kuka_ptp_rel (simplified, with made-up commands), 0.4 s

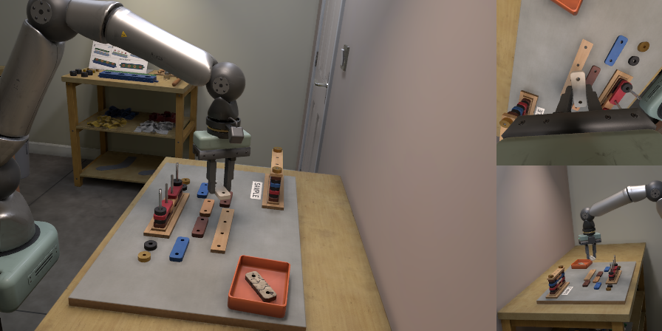R joints 70 20 -26 93 9 69 -125, 37 -507 125, 0 0 -100, -46 89 0, 25. Torso joints 404. Base. Camera -752 -579 501, 93 2 -38, 5 -99 8

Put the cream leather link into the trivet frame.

PTP_REL {A1 -9.69, A2 -12.79, A3 -1.96, A4 14.93, A5 -5.46, A6 -3.51, A7 28.01}
GRIP(22.9)
